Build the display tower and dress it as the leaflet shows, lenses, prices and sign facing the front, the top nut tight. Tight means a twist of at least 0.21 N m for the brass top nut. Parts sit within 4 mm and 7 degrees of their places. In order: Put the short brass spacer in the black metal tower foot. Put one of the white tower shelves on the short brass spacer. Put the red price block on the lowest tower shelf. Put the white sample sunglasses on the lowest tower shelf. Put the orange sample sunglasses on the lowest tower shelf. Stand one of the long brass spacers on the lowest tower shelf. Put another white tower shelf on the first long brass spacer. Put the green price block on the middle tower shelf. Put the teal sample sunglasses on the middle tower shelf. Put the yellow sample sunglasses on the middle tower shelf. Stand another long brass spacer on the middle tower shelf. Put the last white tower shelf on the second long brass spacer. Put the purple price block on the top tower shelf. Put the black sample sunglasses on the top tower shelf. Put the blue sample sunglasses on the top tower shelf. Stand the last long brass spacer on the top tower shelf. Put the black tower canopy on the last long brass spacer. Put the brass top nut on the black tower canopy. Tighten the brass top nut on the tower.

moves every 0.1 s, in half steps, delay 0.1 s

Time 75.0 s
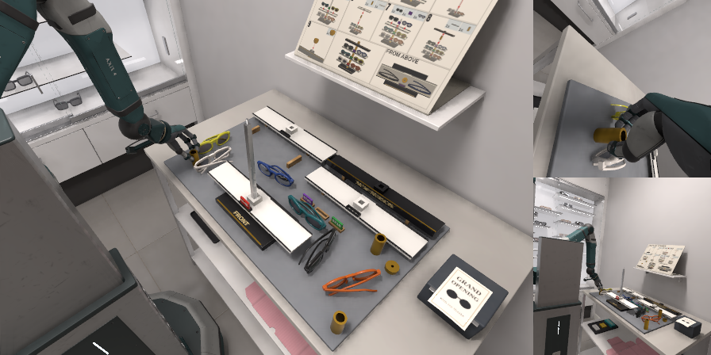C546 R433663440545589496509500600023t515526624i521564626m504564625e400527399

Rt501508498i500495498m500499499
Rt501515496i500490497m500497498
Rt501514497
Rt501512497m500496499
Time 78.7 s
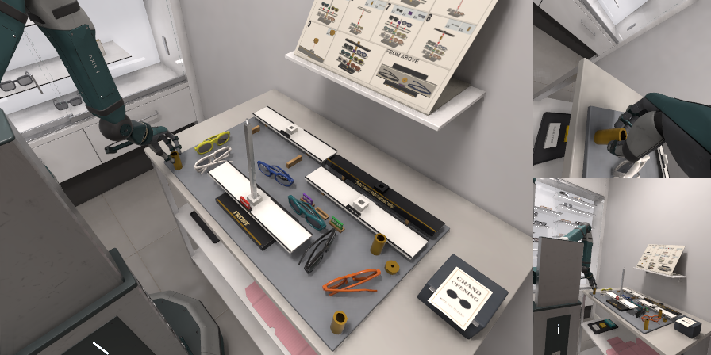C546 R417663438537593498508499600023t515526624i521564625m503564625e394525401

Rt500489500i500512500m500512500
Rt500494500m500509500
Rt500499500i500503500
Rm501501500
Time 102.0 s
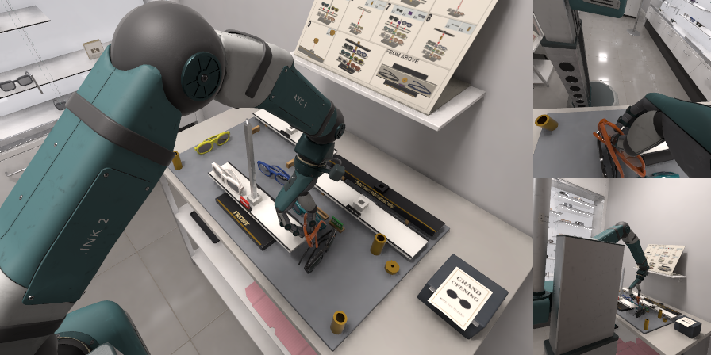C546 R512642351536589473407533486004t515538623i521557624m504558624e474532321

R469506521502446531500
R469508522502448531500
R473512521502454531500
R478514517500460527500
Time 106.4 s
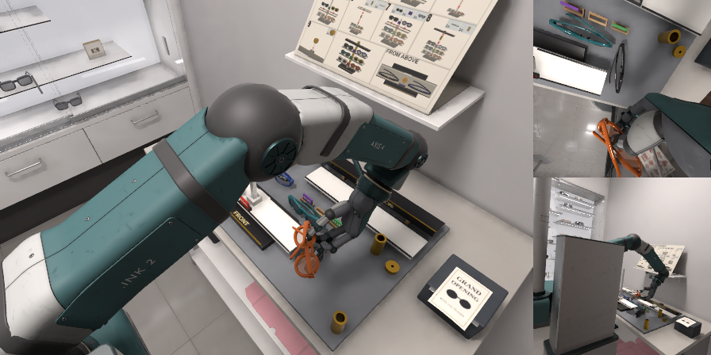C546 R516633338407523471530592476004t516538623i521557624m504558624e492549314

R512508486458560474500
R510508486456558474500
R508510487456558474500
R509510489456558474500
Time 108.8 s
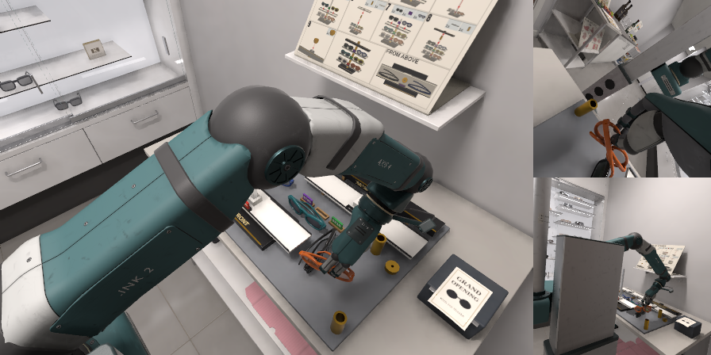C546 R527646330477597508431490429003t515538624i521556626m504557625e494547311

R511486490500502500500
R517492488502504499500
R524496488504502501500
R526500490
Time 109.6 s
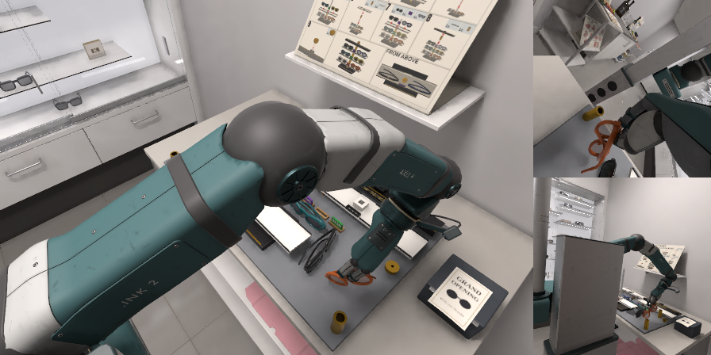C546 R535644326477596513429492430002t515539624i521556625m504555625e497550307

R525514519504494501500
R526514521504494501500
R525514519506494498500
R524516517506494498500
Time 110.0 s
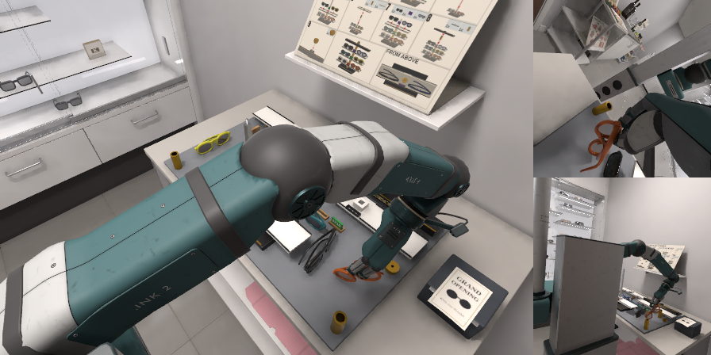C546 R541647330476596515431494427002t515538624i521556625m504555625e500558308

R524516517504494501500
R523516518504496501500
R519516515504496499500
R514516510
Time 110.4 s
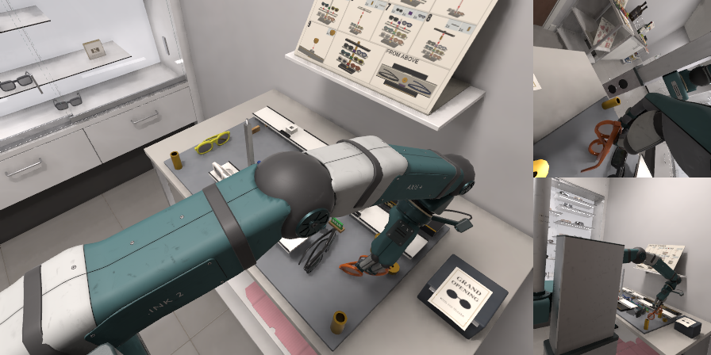C546 R546650334475595517434496425002t515538624i521556625m504555625e502568310

R508516506502498499500
R503516503t502503500i500497499
R500514500t502503499
R499510498
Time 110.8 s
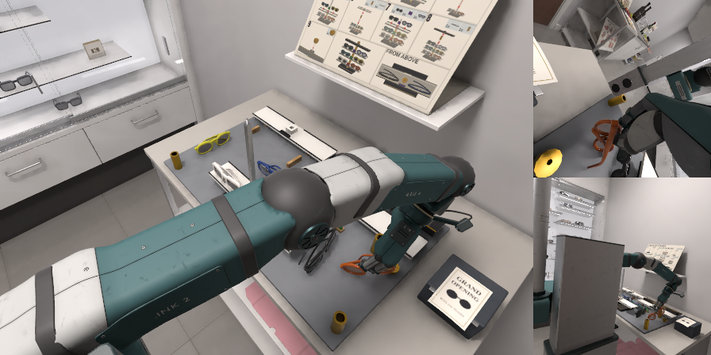C546 R548654336475595518436498424001t515539624i521556625m504555625e502575311

R499506498t501504499i500496499m500499500
R500504500t500503499
Rt500502500i500497499
hold
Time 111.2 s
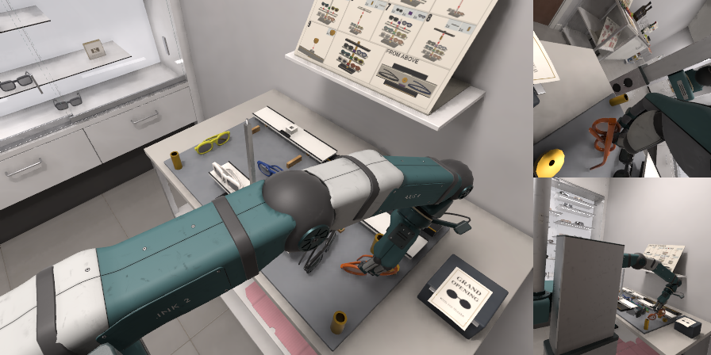C546 R548655335475595518435498424000t516540624i521555625m504554625e502575310

hold
R490498501t500503499
R480496504500498500500
R475496506500496500500
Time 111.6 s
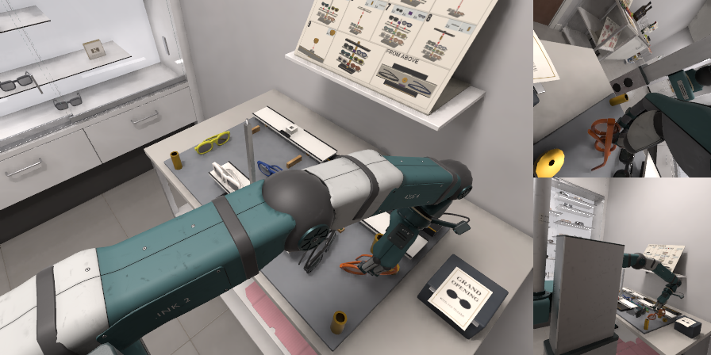C546 R547655336475595518436498424000t516539624i521554625m504554625e502574311

R477500505500496500500
R482504504
R490508501t499501501i500497501m500497500
R501510497
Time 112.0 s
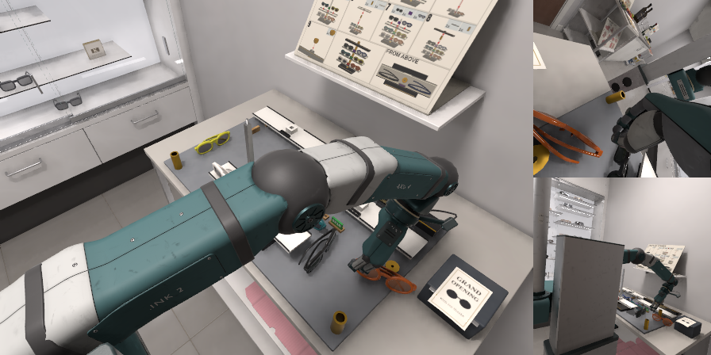C546 R543655337475595518437498422000t516541623i521553625m504554625e500568312

R509510495t500502501
R514510491500502500500t500503499i500496499
R514510491500504500500t501508497i499494497m500498499
R509506495m500497499
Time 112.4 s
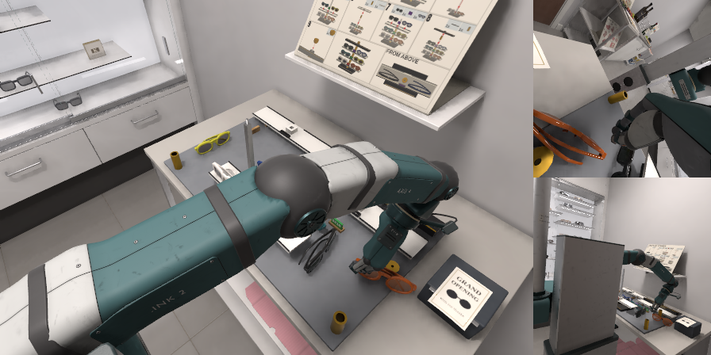C546 R544657336475595518437498423000t515541625i521552626m504551625e501571311

R504502499t501504499i500497499m500499500
hold
Ri500496499
R503492510502496499500t501501499i500499499m500502500
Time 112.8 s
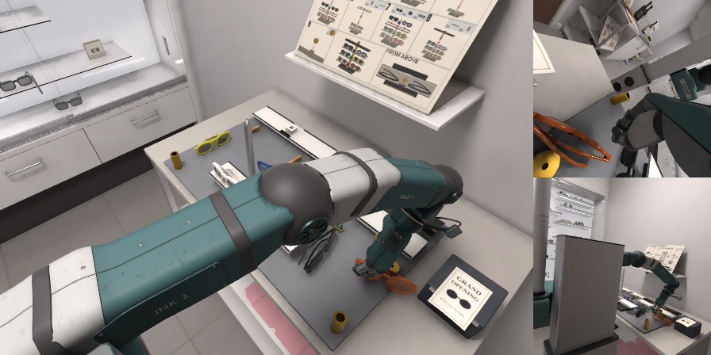C546 R545658335475595518436498423000t515542624i521552626m504550625e502573311

R505484522505492496500t500495500i500506500m500508501
R507478540513486494500t500488500i500512501m500514501
R510474558518478490500t500488500i500511499m500513500
R509484567520476489500t500491500i500509500
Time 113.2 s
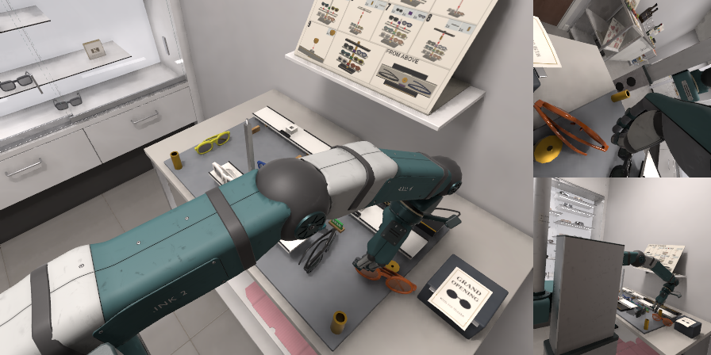C546 R546655340476595521441503420004t515537624i521556626m504557626e501571313

R506502565520476489500
R504512551516480491500
R502512533513486494500
R501508516507492496500
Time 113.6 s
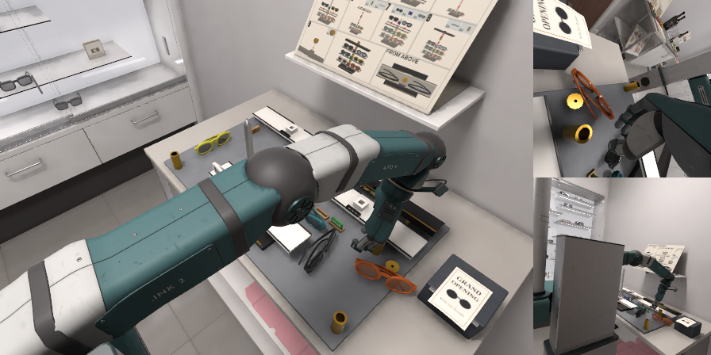C546 R548655354479593530456518412021t515529624i521565626m504565625e498572318

hold
hold
hold
hold
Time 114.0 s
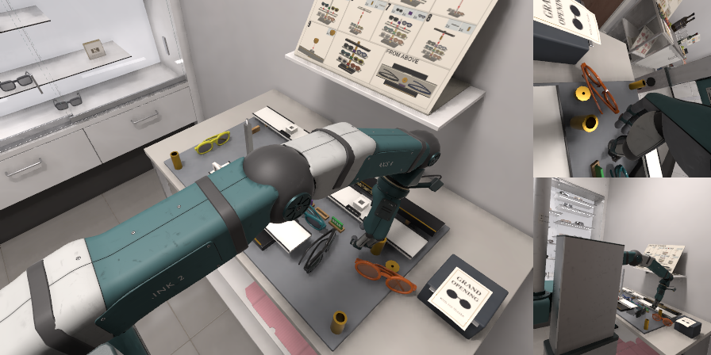C546 R548656356479593532459522411022t515528624i521565626m504565625e497572318

B498500500
B488500500
B473500500
B459500500
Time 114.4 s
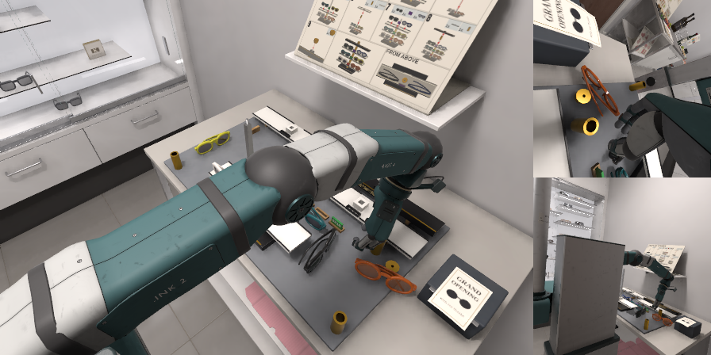C546 R550656354480593532460521411022t515528624i521565626m504565625e498572317

B451500500
B450500500
B456500500
B468500500
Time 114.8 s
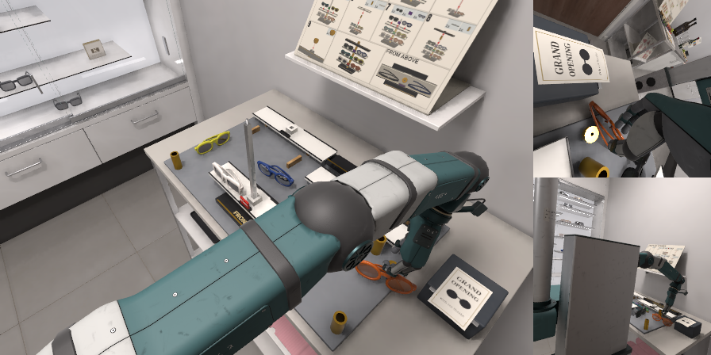C546 R564656338479593532459522411022t515528624i521565626m504565625e511572302

B484500500
hold
hold
hold
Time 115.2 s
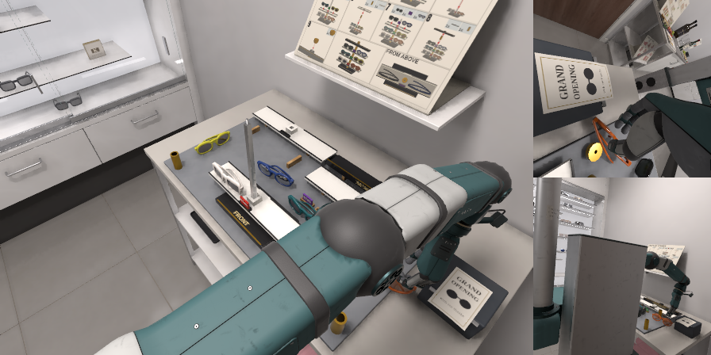C546 R568656333479593532459522411022t515528624i521565626m504565625e517572295

hold
hold
hold
R499510496
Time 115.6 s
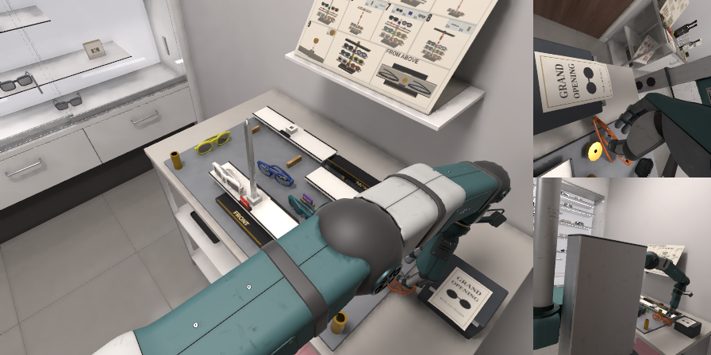C546 R568656333479593532459522411022t515528624i521565626m504565625e517572296

R498520492
R496530493501498502500
R494534494
R494534494500500500500
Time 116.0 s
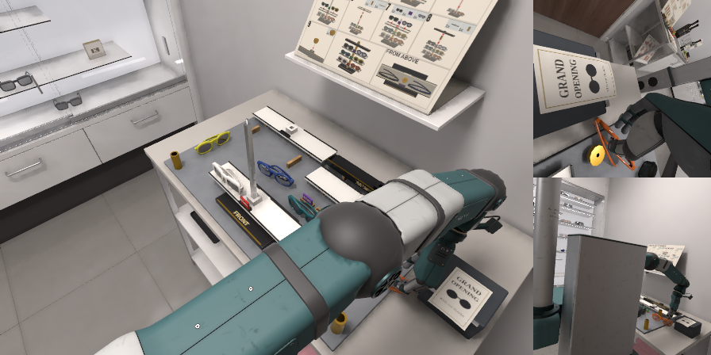C546 R567661332478592532460521411022t515528624i521565626m504565625e517573295

R494530494
R494522494
R494516496t500505500i500494499m500496500
R496506493
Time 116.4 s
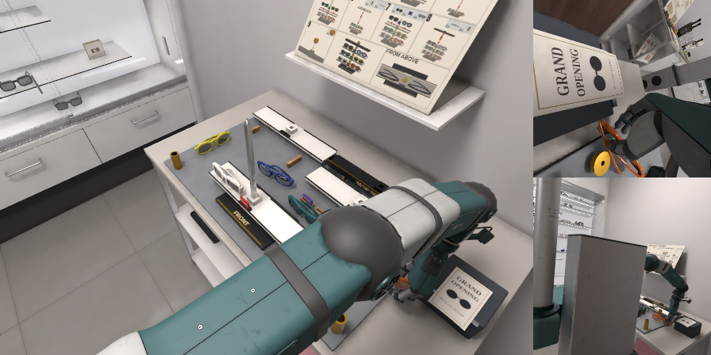C546 R566666331479592532460522411022t515528624i521565626m504565625e517574295

R495500491500502500500t500505500i500494500m500495500
R494498489t500504500i500496500m500495500
R492498488t500504500i500496500m500495500
R494498489t500502500i500495500m500495500
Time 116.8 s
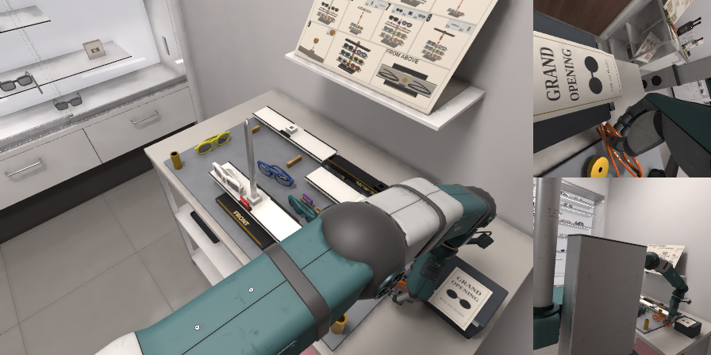C546 R564667329479592532459522411010t515534624i522558625m504559625e517572295

R494498489500502500500t500499500i500495500m500495500
Rt500498500i499500500m500495500
Rm500495500
Rt501506499i499497499m500500499
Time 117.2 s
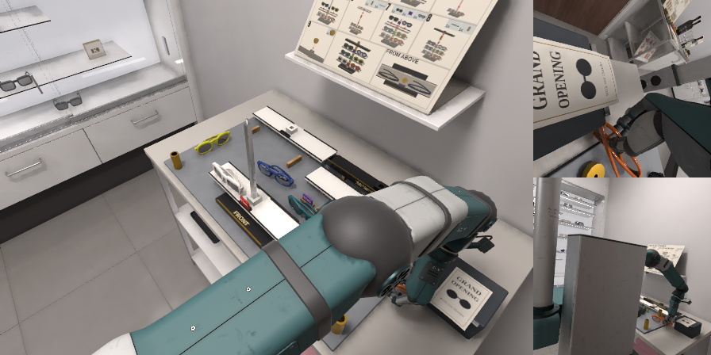C546 R564667327479592532458522412006t515533625i521555626m504553625e517568294

Rt501510498i500494498
hold
Ri500494498m500498499
R500498500
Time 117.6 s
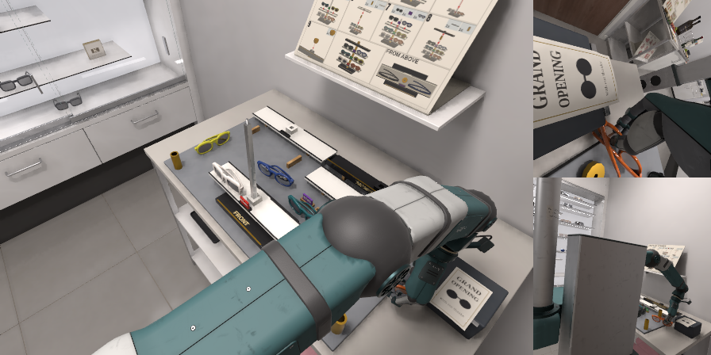C546 R564667327479592532458522412003t515536624i521554625m504555625e517569294

R500488500m501496499
R500476500
R497466499
R492462494499502498500
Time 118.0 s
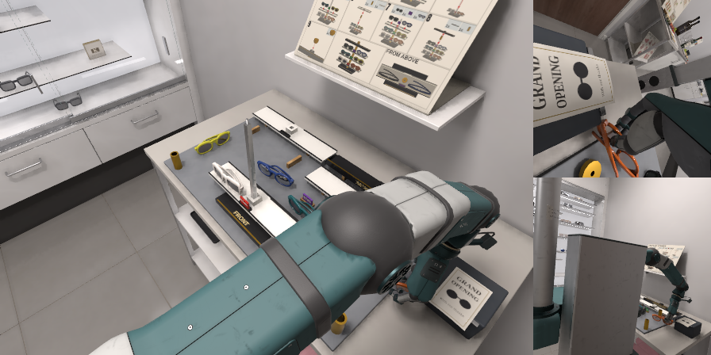C546 R564663327479592532458522412003t515536624i521554625m504554625e517567294

R479454486497508497500
R462450474492512496500
R448450456490522495500
R440456437487530492500
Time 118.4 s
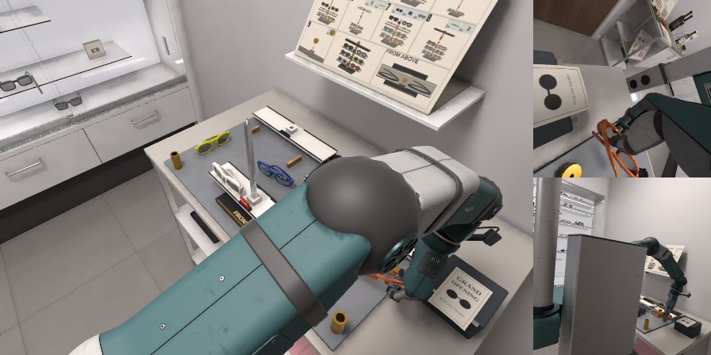C546 R558654323484594531453520414003t515536624i521554625m505554625e514553292

R442464432487532492500
R451474438487528494500
R464484455491522497500
R478490469493514498500
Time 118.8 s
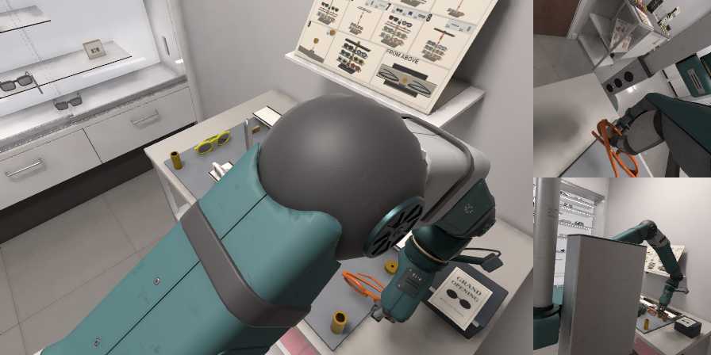C546 R547647309496597525436517425003t515536624i521554625m505554625e507535285

R489496485496508501500
hold
hold
hold
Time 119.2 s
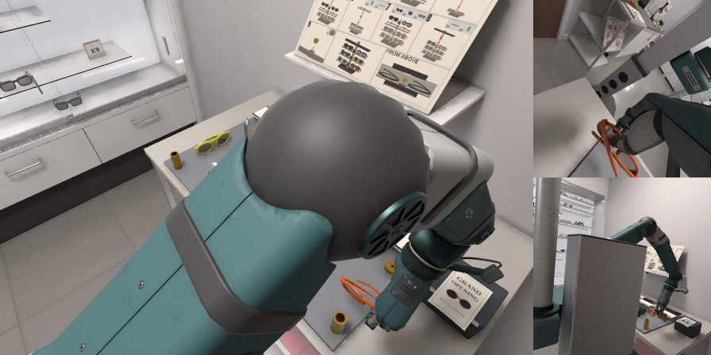C546 R545646306498597522432515428003t515536624i521554625m505554625e505532283

R503492501496500506500
R503484503493500511500
R506484504492500513500
R506486504492500513500
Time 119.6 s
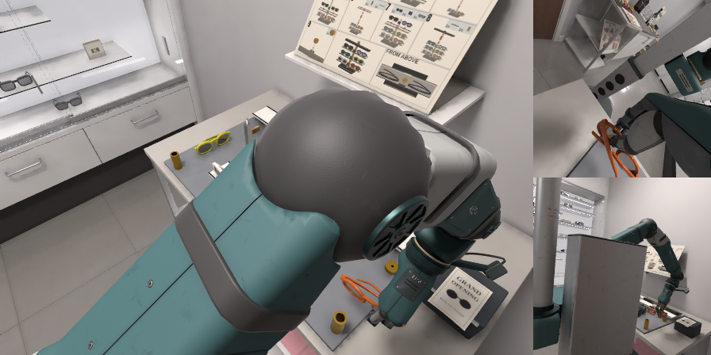C546 R545644307493598519432509427003t515536624i521554625m505554625e506533284

hold
R500498500
hold
hold
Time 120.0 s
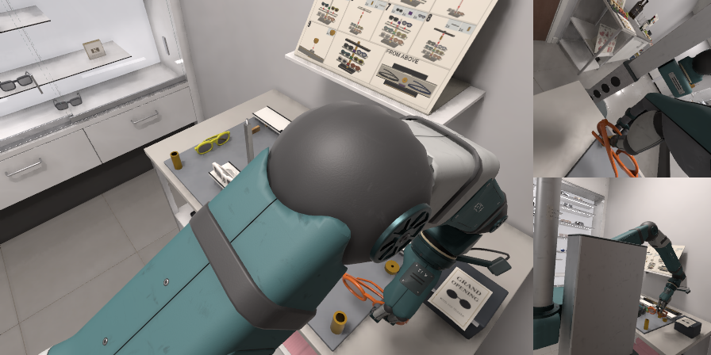C546 R546642307488598516431504427003t515536624i521554625m505554625e508536285

hold
B506500500
B518500500
B531500500
B542500500
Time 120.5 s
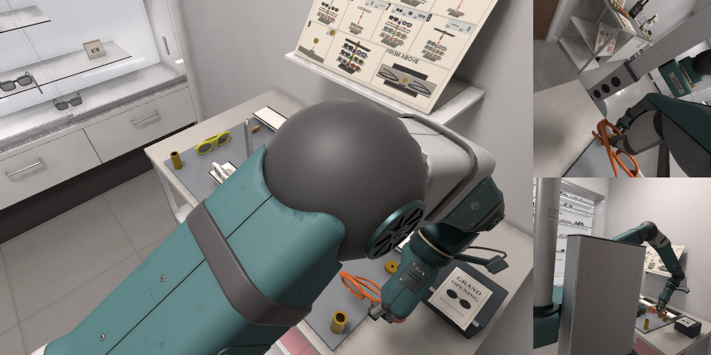C546 R544642309488598516431504427003t515536624i521554625m505554625e506536287

Rt502508498m500498499 B551500500
B558500499
B562500499
B564500500
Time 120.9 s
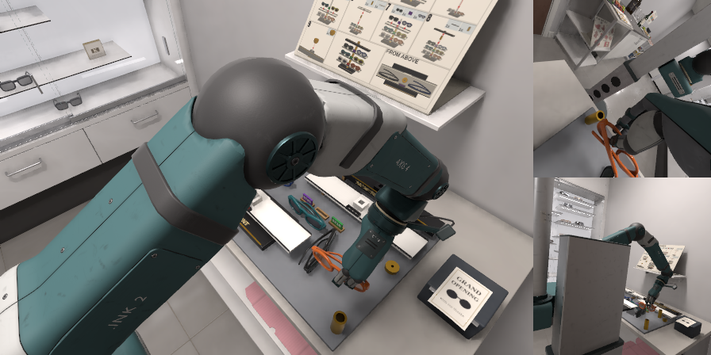C546 R530642325488598516431504427003t516536625i521554625m505554625e492536303

B564500500
B561500500
B555500500
B546500500
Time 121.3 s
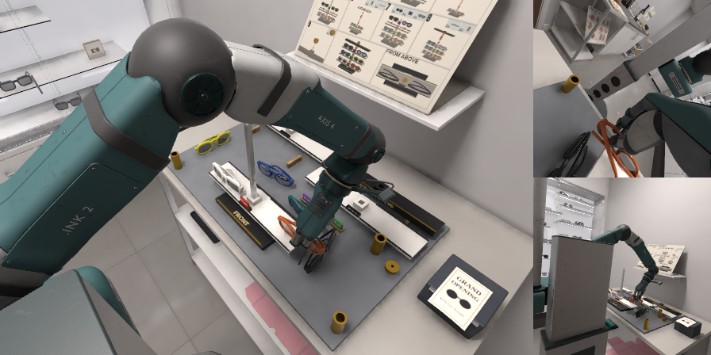C546 R512642346488598516431504427003t516536625i521554625m505554625e474536324

B535500499
B523500499
B511500500
hold
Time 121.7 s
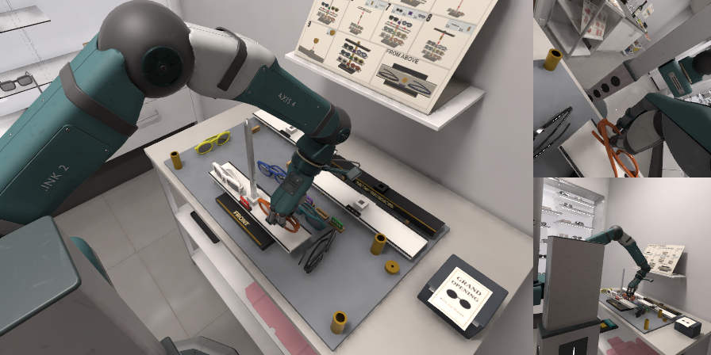C546 R501642358489598516431504428003t516536625i521554625m505554625e464536336

hold
hold
hold
hold
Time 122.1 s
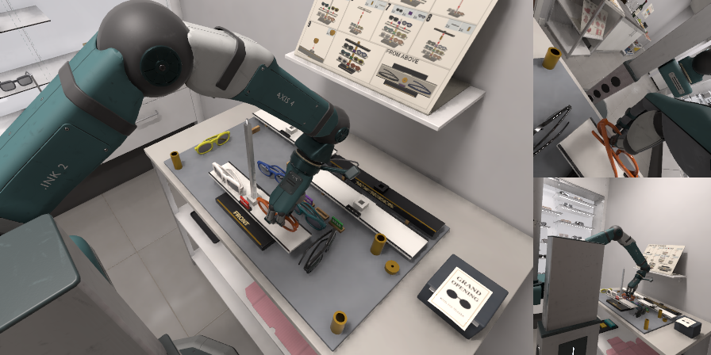C546 R501642358488598516431504427003t516536625i521554625m505554625e463536336

hold
hold
hold
R499516504496498508500
